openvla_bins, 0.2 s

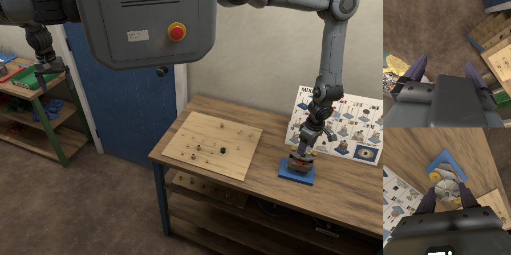R 481 88 1157, 1 75 66, -78 42 -46, 57. L -555 -170 1139, 1 75 66, 98 -15 16, 94. Base. Camera 995, -1 -75 -66

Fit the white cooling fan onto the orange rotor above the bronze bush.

128 128 128 127 128 128 195 128 128 128 128 128 128 255 128 128 128
